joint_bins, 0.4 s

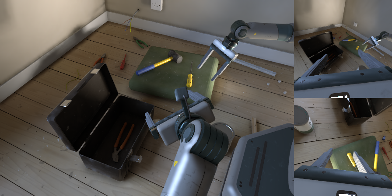R joints 2 78 -3 118 -95 67 -45, 514 -455 242, 37 30 -88, 90 -36 26, 87. L joints 76 54 -46 143 76 -67 -122, 501 97 517, 53 -68 -51, -63 -71 31, 128. Torso joints 23. Camera 337 553 1023, 33 -63 -70, -89 -46 -1

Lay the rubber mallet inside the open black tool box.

191 93 92 82 77 158 114 152 128 128 128 128 128 128 128 255 128
